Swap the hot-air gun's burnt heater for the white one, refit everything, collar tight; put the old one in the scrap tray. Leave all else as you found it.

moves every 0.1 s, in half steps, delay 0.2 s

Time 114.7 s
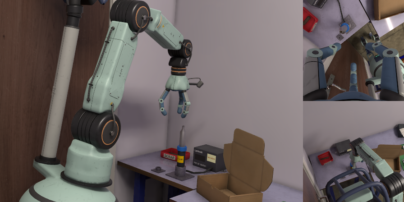C509 R528581701500600500463500407070t500457646i537521646m463522647e483490631

done
